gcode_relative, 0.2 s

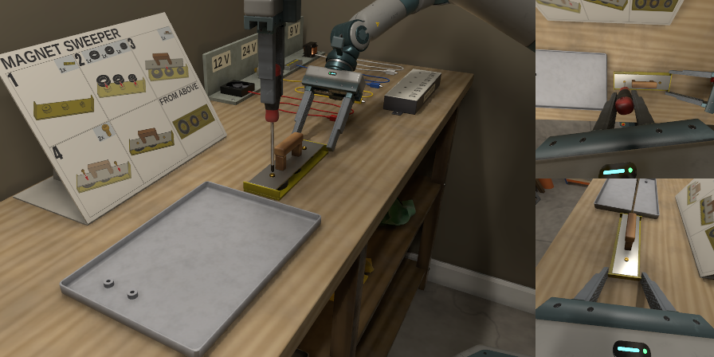R 569 -105 22, 13 69 -71, 98 -19 0, 75. L 603 74 185, -1 0 -100, -1 -100 0, 32. Camera 338 875 473, 28 -83 -48, -95 -32 0

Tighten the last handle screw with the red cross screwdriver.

T1 G91 G1 X0.0 Y0.0 Z0.0 A0.0 B0.0 C0.0 S65.2
T2 G91 G1 X-0.5 Y-0.1 Z-0.6 A0.2 B0.0 C25.5 S0.6
